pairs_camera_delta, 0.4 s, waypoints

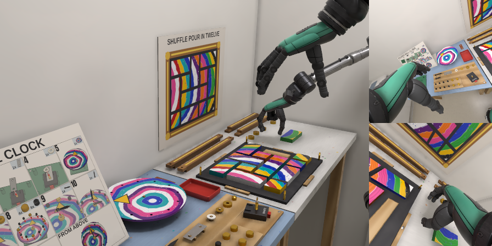R 330 26 1540, 0 95 32, -82 -19 54, 54, tips 15 12 124, 24 81 126, 7 81 126, -10 41 64, -22 40 57. L 215 -67 802, -1 95 32, 96 10 -26, 96, tips 15 12 123, 21 -106 124, 4 -106 125, -13 -107 122, -28 -104 102. Base. Camera 574, 1 -95 -32

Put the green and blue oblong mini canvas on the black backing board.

R: position x=+98 y=-17 z=+86 rotation rx=-0.3 ry=+0.3 rz=+0.6 thumb thumb_x=+0 thumb_y=+0 thumb_z=+0 index index_x=+0 index_y=-1 index_z=+0 middle middle_x=+0 middle_y=+0 middle_z=+0 ring ring_x=+0 ring_y=+0 ring_z=+1 little little_x=+1 little_y=-1 little_z=+2 | L: position x=+0 y=+0 z=+0 | base forward=+0 left=+0 turn_left=+0.0
